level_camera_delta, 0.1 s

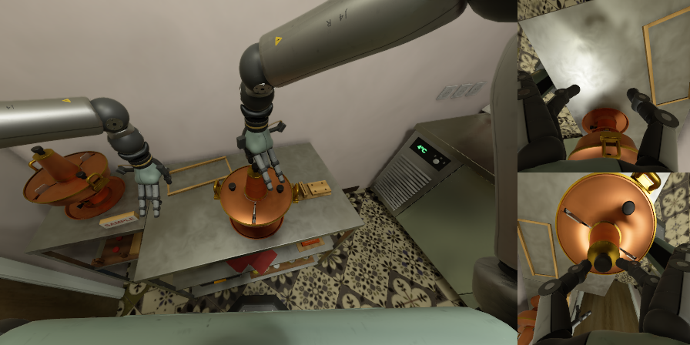R -9 402 383, -2 100 1, 59 2 -81, 36, tips 0 -28 144, 23 100 131, 0 26 147, -23 102 129. L -347 520 365, 1 100 -1, 5 1 100, 71, tips 0 45 145, 23 -101 131, 0 -44 147, -23 -101 131. Base. Head -1 49. Camera 725, 0 75 66, 100 0 0

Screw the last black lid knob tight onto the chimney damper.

R500499500501445499500t500500500i500503497m500500500r500501499 L500500500500500500501t500501500i500498498m500499500r500498498 B500500500 E501500
